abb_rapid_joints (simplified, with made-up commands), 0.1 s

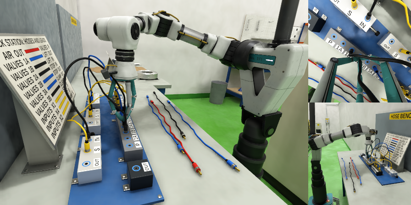R joints 116 21 -114 76 -68 80 -51, 612 -30 85, 1 -1 -100, 17 -99 1, 2, tips 0 -6 198, 7 3 199, -7 5 198. Torso joints 276. Base. Camera 682 523 354, -29 -89 -35, -96 29 6
MoveAbsJ [115.8,21.0,-113.7,75.6,-68.4,79.8,-51.0], v10, fine, tool0;
g_MoveTo 2.2;
Set_thumb [0.0,-5.9,198.3];
Set_index [6.9,3.3,198.9];
Set_middle [-7.2,5.5,198.3];
Set_torso [276.1];
Set_base [0.0,0.0,0.0];

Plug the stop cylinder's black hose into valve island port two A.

MoveAbsJ [115.8,21.6,-113.5,76.7,-68.5,79.1,-50.5], v60, fine, tool0;
g_MoveTo 50.9;
Set_thumb [0.0,20.1,185.3];
Set_index [-28.1,-15.7,177.9];
Set_middle [26.9,-15.5,178.3];
Set_torso [275.3];
Set_base [-0.1,0.0,0.0];
